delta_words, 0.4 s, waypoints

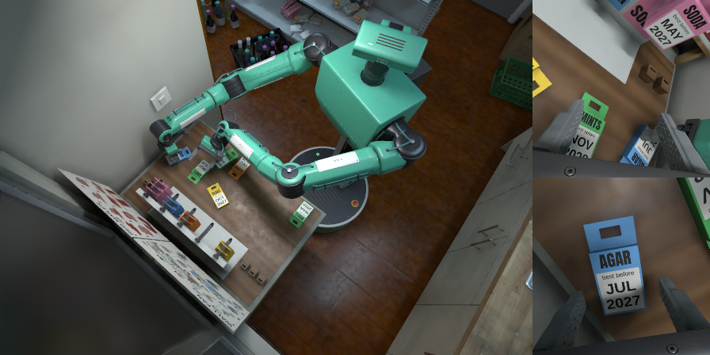R -413 1368 654, 0 100 0, 51 0 -86, 76. L -273 1285 567, -64 64 -41, -76 -53 36, 76. Base. Camera 1441, 1 93 36, 100 -1 0

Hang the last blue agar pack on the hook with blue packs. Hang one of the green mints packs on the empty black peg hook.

R right 0 L right 47 down 16 away 34 tipnear 2 cw 12 tipright 19 B500500500
